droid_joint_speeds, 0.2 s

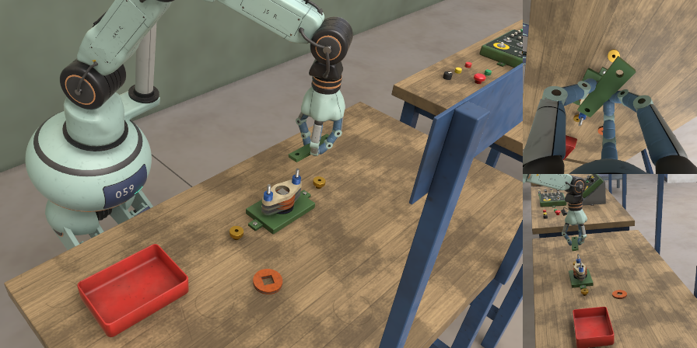R joints -21 23 79 -4 68 30, 502 187 137, 1 0 -100, 99 -14 0, 20, tips 0 -30 148, -1 7 144, -15 7 143. Torso joints 190. Base. Camera 971 -649 791, -47 63 -61, 78 62 5

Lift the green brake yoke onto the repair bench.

[-0.36, 0.37, -0.58, -0.06, 0.24, 0.36, 0.97, 0.000, 0.000, 0.000, 0.000, 0.000, 0.000, 0.000, 0.000, 0.000, 0.000, 0.000, 0.000, 0.00]
